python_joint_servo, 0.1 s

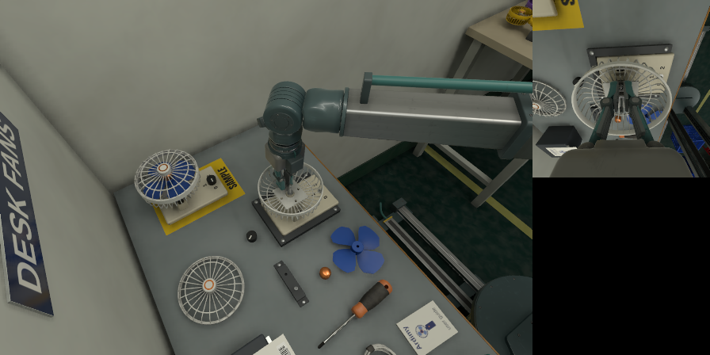R joints -46 86 231 226 0 -86 -133, 685 659 909, -1 0 -100, -1 -100 0, 7. Torso joints 708. Base. Camera 340 892 1518, 51 -27 -82, -52 -85 -4
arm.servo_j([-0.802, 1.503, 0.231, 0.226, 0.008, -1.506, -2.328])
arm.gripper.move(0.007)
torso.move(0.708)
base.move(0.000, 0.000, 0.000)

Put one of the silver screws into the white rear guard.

arm.servo_j([-0.802, 1.501, 0.231, 0.226, 0.007, -1.503, -2.328])
arm.gripper.move(0.000)
